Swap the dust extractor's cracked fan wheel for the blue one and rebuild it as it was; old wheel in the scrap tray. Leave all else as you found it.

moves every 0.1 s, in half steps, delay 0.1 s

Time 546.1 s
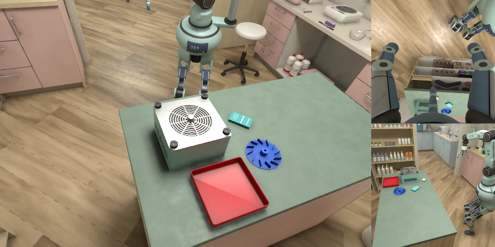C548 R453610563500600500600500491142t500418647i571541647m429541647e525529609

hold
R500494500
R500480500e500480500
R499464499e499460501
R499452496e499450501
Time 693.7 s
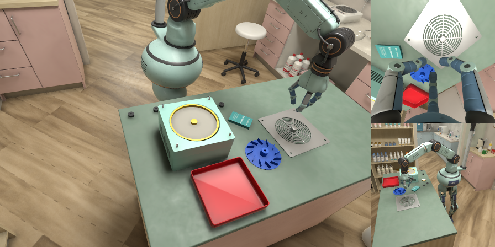C548 R609631403501600499559499419026t500479645i518510645m482510645e557543469

R385480478
R381492477i502501501m498501501
R381498477
R379500478
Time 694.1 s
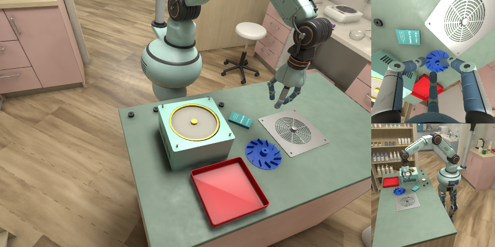C548 R587629399501600500558499419033t500475646i521512646m479512646e544533469

R379500478
R381500480
R382500478
R379500478
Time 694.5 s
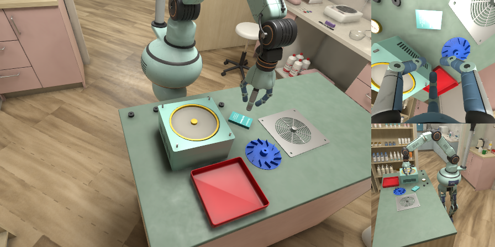C548 R561629395500600500558500419033t500475646i521512647m479512646e532528468

R381500477
R378502477
R379504478
R382510478
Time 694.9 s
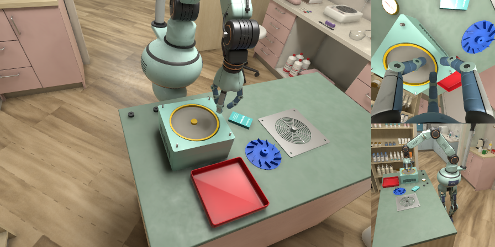C548 R534629390500600500558500419033t500475646i521512647m479512646e521526466

R392518480
R430534486
R470542495
R493530498
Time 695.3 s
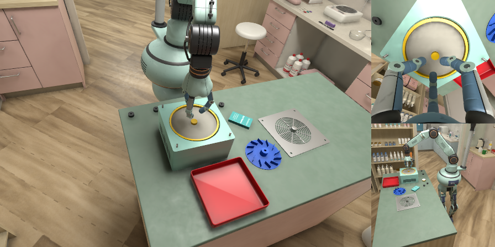C548 R515634386500600500558500419033t500475646i521512647m479512646e514529462

hold
hold
hold
hold
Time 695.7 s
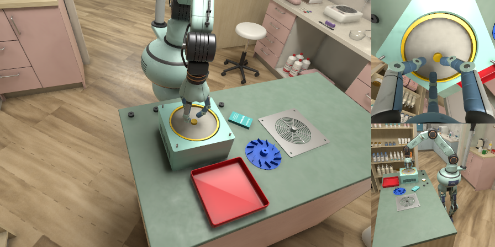C548 R515637386500600500558500419033t500475646i521512647m479512646e514529461

R510518496
R517534495
R513540496
R507536499
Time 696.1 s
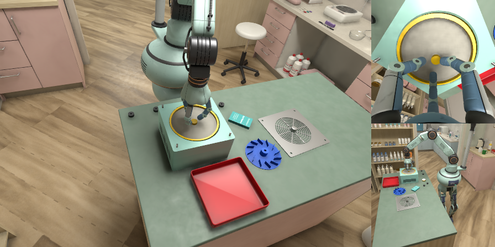C548 R517641385500600500558500419033t500475646i521512647m479512646e515532459

R503522500
hold
R500512500t500504500i497498500m504498500
hold
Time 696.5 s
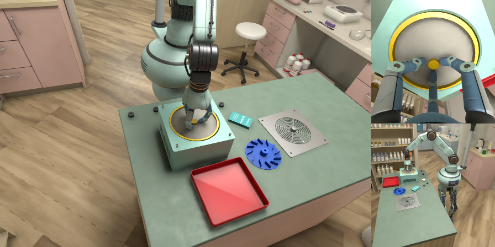C548 R518644385500600499558500419033t500475646i521512646m479512646e515533458

hold
Rt500504500i497498500m504498500
Ri501501501
Rt500504501m503498501
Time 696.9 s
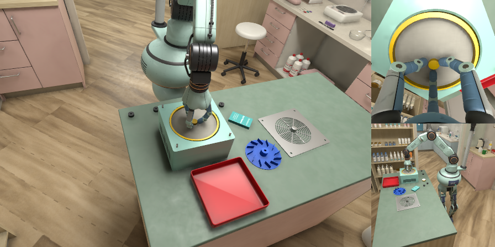C548 R518644385500600500558500419025t500480646i518511646m483510646e515533458

Rt500504501m503498501
Rm503498500
Rt500505500m504497500
Rt500500499m504497500
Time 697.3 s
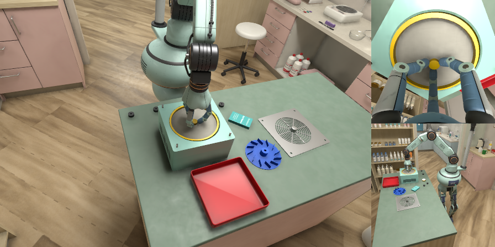C548 R517644385500600500558500418020t500483647i519511646m487507647e515533458

Rt500502499i498498499m502498499
Rt500506497i492495497m507496496
Rt500511496i487493495m511495494
Rt500512495i487493494m512494493
hold
Rm512493493
Rt500510496
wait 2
R500500500
R500484500
R500460500
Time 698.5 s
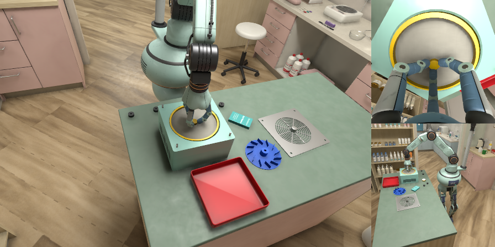C548 R517643385500600500558500419017t500484646i517511646m488507646e515532458

R504440504
R527440524
R553452546
R575470564
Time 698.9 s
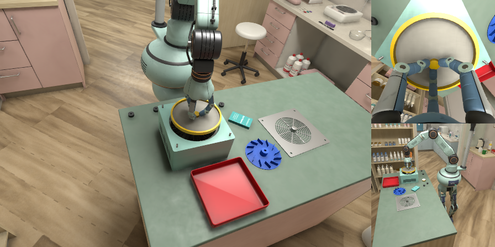C548 R521632389500600500558500419017t500484646i517511646m488507646e518525466

R586488573
R592496579i488492494
R589498579
R589500579
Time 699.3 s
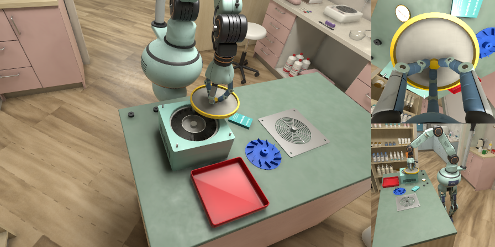C548 R540629404499600499558500419017t500484646i517511646m488507646e525519478

R592500579
R590500577
R590500577
R589500576
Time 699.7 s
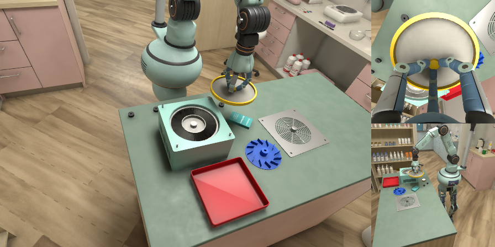C548 R560629422499600499558500419017t500484646i517511646m488507646e532516488

R589504576
R589514576
R586526573
R579546568
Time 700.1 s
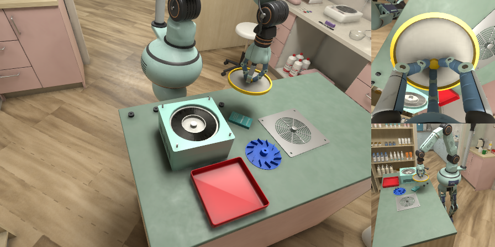C548 R579631438499600499558500419017t500484646i517511646m488507646e539516495

R573568561
R558588548
R544602536
R527608521
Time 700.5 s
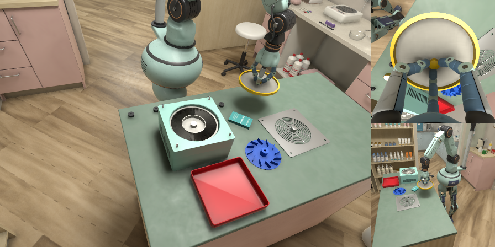C548 R593647451499600500558500419017t500484646i517511646m488507646e552523492

R514602512
R506580503i489491494
R501558501
R500534500
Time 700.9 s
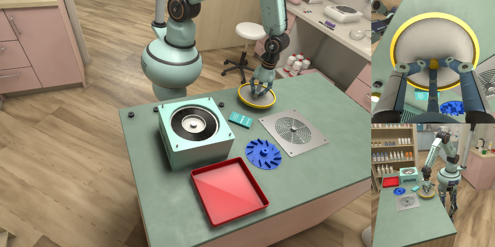C548 R596667453499600500558500418017t500484646i517510646m488507646e561533486

R500520500t500508497i491494496m509495496
Rt500503499i497498499m503498499
Rt500499500i501501500m499501500
Rt500497500i503502500m497502500
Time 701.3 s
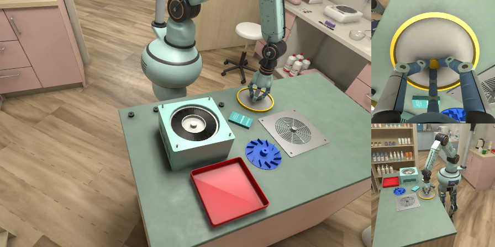C548 R596671453500600500558500419019t500483647i518510646m488507646e562534485

Rt500495500i504502500m496502500
Rt500489500i508505500m489506500
Rt500492500i505503500m491505500
Ri502501500
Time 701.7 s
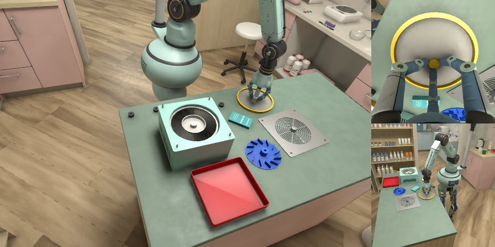C548 R596671453500600500558500418033t500475647i524514646m481511646e562534486

hold
hold
hold
hold
R500488500
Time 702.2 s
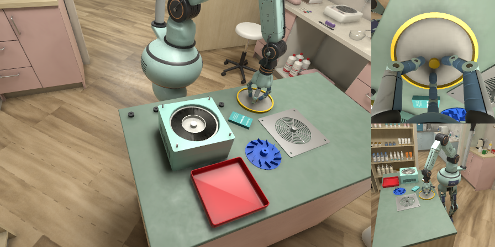C548 R596670453500600500558500418039t500473647i524514646m477513646e562534485

R499474499
R496452498
R494432497
R488408490
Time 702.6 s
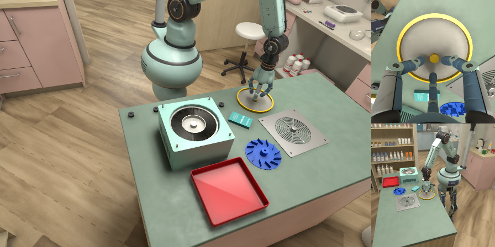C548 R595658452500600500558500418039t500473647i524514646m477513646e557528489

R477394481t500502500i498499501m502499501
R459394467t500504499i497498499m503498499
R444404454t500502500i498499500m501499500
R429428440t500504499i495497498m505497498
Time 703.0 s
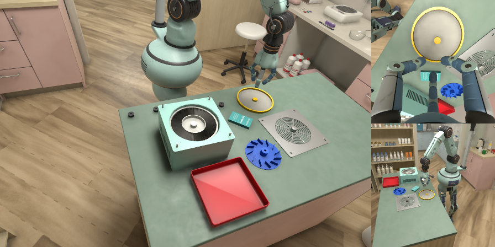C548 R585637444500600500558500419034t500476646i522513646m479512646e543518495

R417450430t500499501i500500501m500500501
R411470424
R406486421
R404498422t500499500m499501500
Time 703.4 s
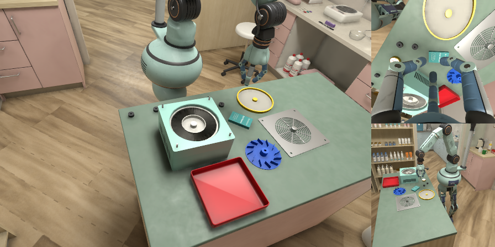C548 R568631430501600500558500419033t500475647i522513647m479512647e534515491

R404500420
R404500420
R404502420
R406502421
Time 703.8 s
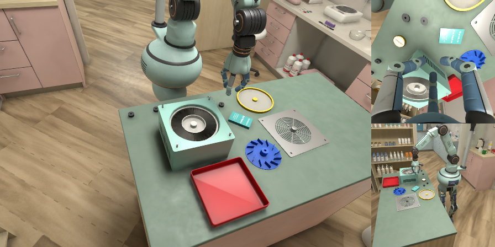C548 R547631413500600500558500419034t500475647i522513647m479513646e527518481

R406502421
R406504421
R406506421
R410510423
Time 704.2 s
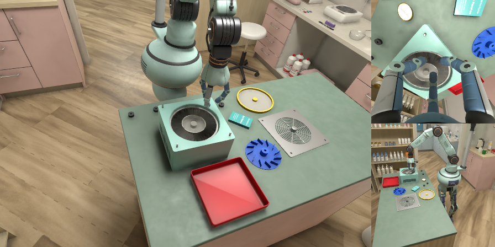C548 R527631396500600500558500419034t500475647i522513647m479513646e519523470

R417518430
R448536458
R482548484
R500534497
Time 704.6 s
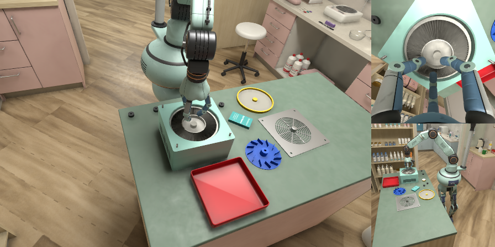C548 R515639386500600500558500419034t500475647i522513647m479513646e514530460

R501512501
hold
hold
hold
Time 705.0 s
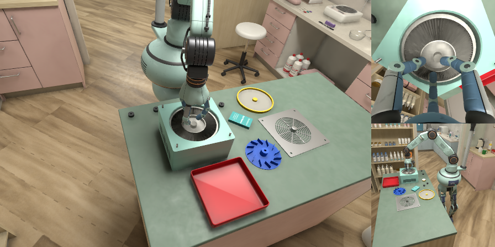C548 R515640386500600500558500419034t500475647i522513647m479513646e514530460

hold
R508500500
R516500499
R516500499
R513500499
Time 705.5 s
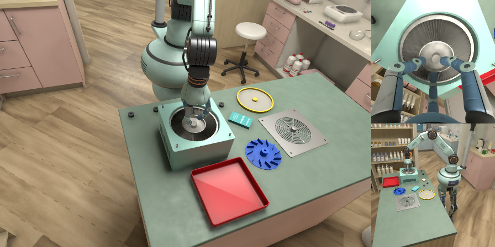C548 R517640386500600500558500419034t500475647i522513647m479513646e515531460

hold
hold
hold
hold
hold
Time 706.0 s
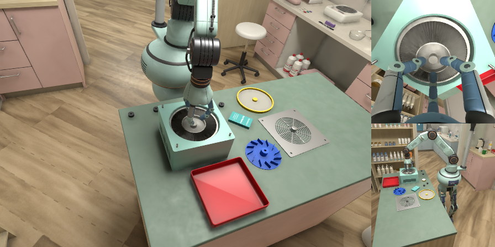C548 R518640386500600500558500419034t500475647i522513647m479513646e515531460

R501518499
R501536499
R501540499
R501534499
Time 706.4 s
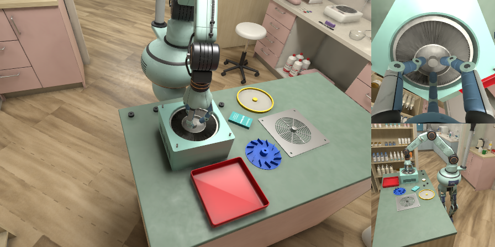C548 R518646386500600500558500419034t500475647i522513647m479513646e516533458

R500518500
R500506500
hold
Rt500506500i495497500m504498500
hold
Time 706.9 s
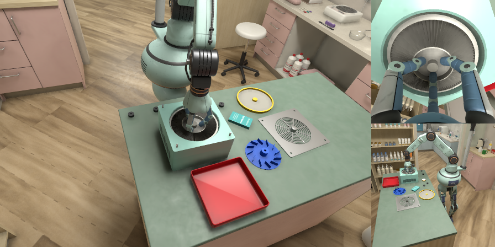C548 R518648386500600500558500419033t500475647i521512647m479512646e516534457

Rm504498500
Rt500506500i495497500m504497500
Rt500501500i495497500m504497500
Ri495497500m504497500
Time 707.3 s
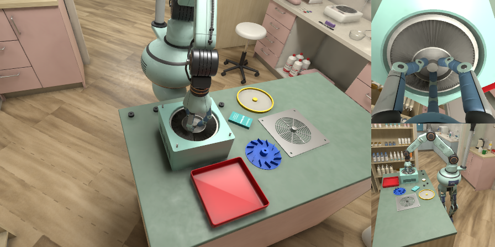C548 R518648386500600500558500419022t500481647i516509647m483510647e516534457

Rt500503499i497498499m503498499
Rt500509497i493496496m507496496
Rt500513495i488493493m512494493
Rt500513494i486492492m514493492
Ri487492492
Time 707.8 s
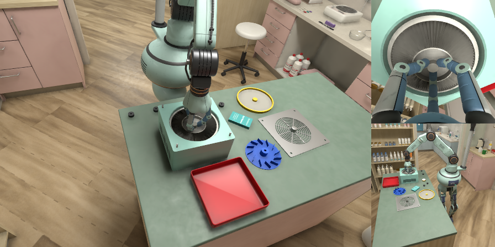C548 R518648386500600500558500419018t500483647i514508647m484509646e516534457

Rt500511495m513492493
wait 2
R500488500
R500474500
R500454500
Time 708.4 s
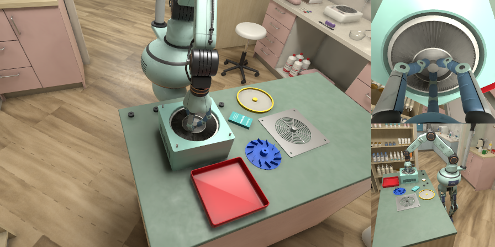C548 R518647386500600500558500419018t500483647i514508646m484509646e516533458

R503440503
R520434519
R542438537
R567460558
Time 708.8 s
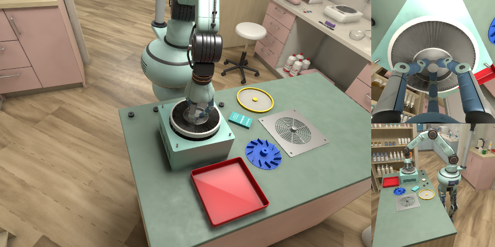C548 R523632389500600499558500418018t500483647i514508646m484509646e517526465

R583482573
R589494576
R589496576
R587498577
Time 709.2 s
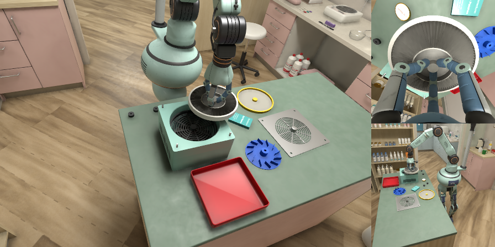C548 R539630403499600499558500419018t500483647i514507646m484509646e525520477

R589500579i487495493
R590500577
R589500576
R590500577
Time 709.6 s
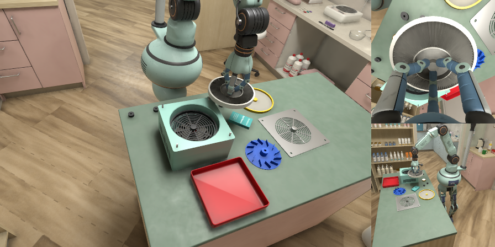C548 R559630420499600499558500419018t500484646i514507646m484509646e532516487

R587502577
R590508577
R589520576
R583540570
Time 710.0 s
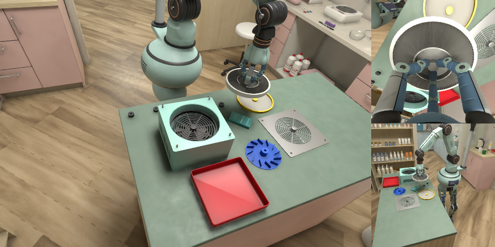C548 R578631437499600499558500419018t500484646i514507646m484509646e539516494

R575558564i487496494m514491492
R562578552
R547596539
R532606525
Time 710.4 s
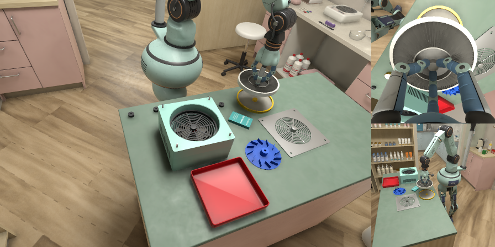C548 R593645450499600500558500419018t500484646i514508646m484509646e551522493

R516600512
R507578505
R501556501
R500532500500500497500
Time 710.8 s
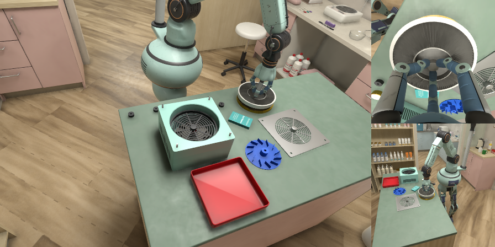C548 R596665453499600500558500418018t500484646i514508646m483509646e560531487

R499520499t500507497i490497496m511493495
R499510499t500502499i497499499m504498499
Rt500499500i501501500m499501500
Rt500497500i503502500m497502500
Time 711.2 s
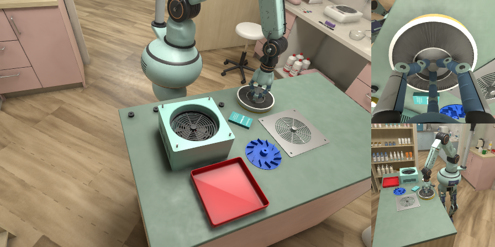C548 R596667453500600500558500418020t500483646i515508646m483510647e561532486

Rt500495500i504503500m496502500
Rt500489500i509505500m492505500
Rt500488500m491505500
R500500500t500489500i505503500m491505500
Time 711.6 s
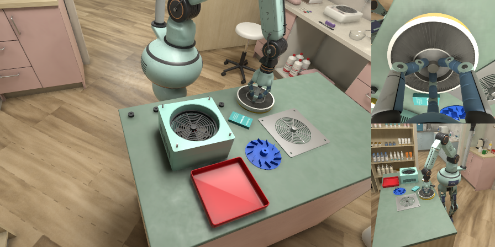C548 R596668453500600500558500418032t500476646i520512646m478512646e561533486

Rt500493500i503502501m493504500
Rt500497501i502501501m496502501
Rt500504499i496498499m505498499
Rt500509498i491495496m511494497
Rt500511497i488493495m514492495
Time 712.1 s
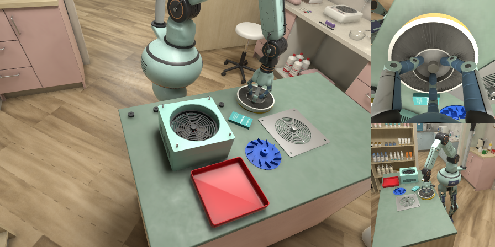C548 R596668453500600500558500418034t500474645i519511645m478513645e561533486

Rt500509498m511493496
Rt500495502i509505503m494504503
Rt500492503i512508504m491506504
Rt500491503i513509505m490507504
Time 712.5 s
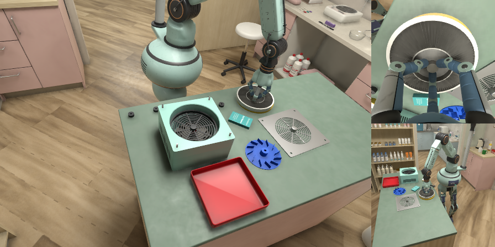C548 R596668453500600500558500418026t500478645i517509644m481510644e561533486

R500498500t500497501i505503502m496503501
R500488500
R500476500i501500500
R499452499i499500500m501499500
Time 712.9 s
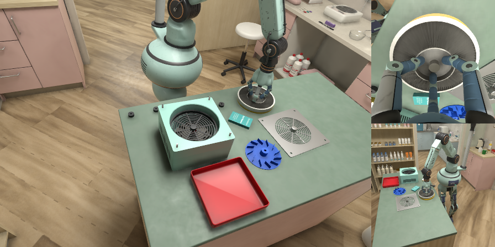C548 R596666453500600500558500418041t500472647i525514647m475515647e559531487

R493430495
R484406488i499499500
R471394478
R452400463t500504499i495497498m505497498
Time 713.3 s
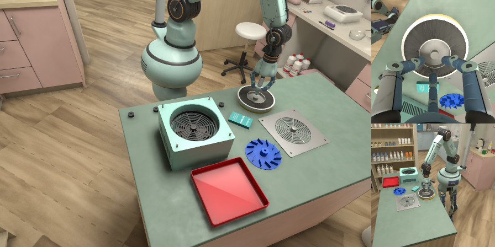C548 R594650451501600500558499418040t500472647i524514647m476514647e549521493

R434412446t500503500i498499500m502499500
R419436433t500504499i494497498m505497498
R411458424t500499500i501500500m499501500
R410480423t500500501i500500501m499500501
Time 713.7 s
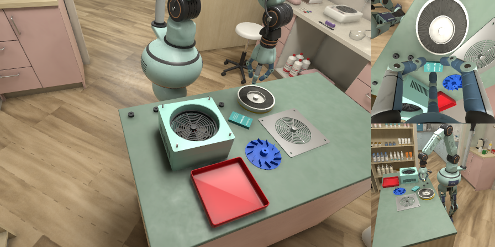C548 R576632437501600500558500418031t500476646i520512646m480512645e537515493

R406492421t500499501i502501501
R403500421
R401500420
R403502418
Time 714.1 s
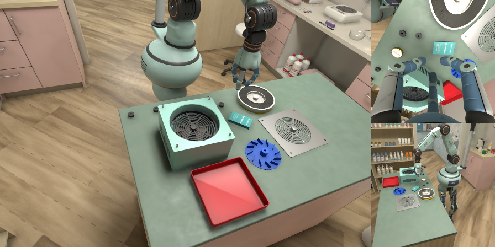C548 R558631422501600500558500418034t500475647i522512647m478512647e530516485

R403502418
R404502420
R404502420
R406502421
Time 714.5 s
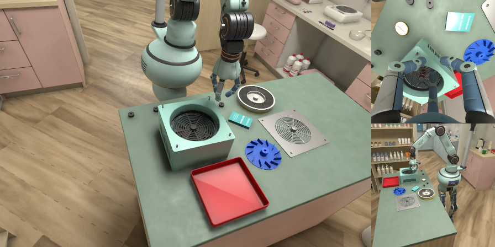C548 R537631404501600501558500419034t500475647i522512647m478512647e522521474

R407508423
R417528430
R434548446
R463558469
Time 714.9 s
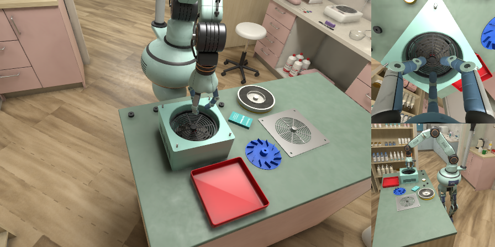C548 R516636387501600501558500419034t500475647i522512647m478512647e514529462

R489558488499502501500
R501538499
hold
hold
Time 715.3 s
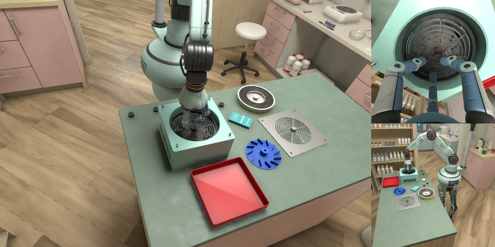C548 R515644386500600500557500418034t500475647i522512647m478512647e514533458

hold
hold
R508500500
R516500499
